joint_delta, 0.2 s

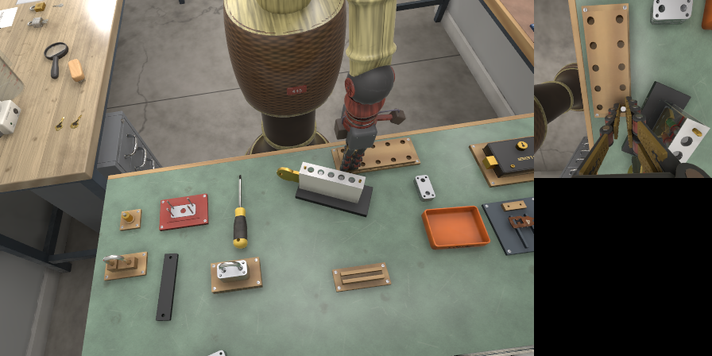R joints -10 23 33 106 0 19 102, 489 79 38, -1 0 -100, 100 -3 -1, 9. Torso joints 347. Base. Camera 902 -130 753, -50 0 -87, 15 98 -9

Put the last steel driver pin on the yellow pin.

R500500500500500500500491 B500500500
